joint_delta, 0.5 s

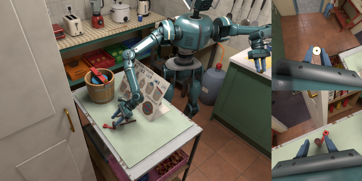R joints 53 63 -78 71 -154 69 107, 488 -633 911, 20 -74 -64, -97 -25 -1, 52. L joints 98 70 -83 129 -116 77 61, 480 262 1192, 69 -1 -72, -2 -100 0, 25. Torso joints 492. Base. Camera 1305 -624 1835, -76 12 -64, 16 99 0

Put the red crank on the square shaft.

R474453495408486442512492 L500500500500500500500475 B500500500
